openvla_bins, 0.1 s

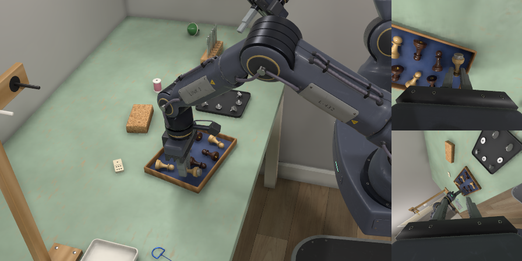R 145 -266 1282, -59 80 -1, 68 50 53, 45. L -30 99 1196, 7 77 63, -31 62 -72, 16. Camera 1670, -5 -77 -63

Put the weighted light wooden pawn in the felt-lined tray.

128 128 128 128 128 128 104 128 130 130 128 128 128 1
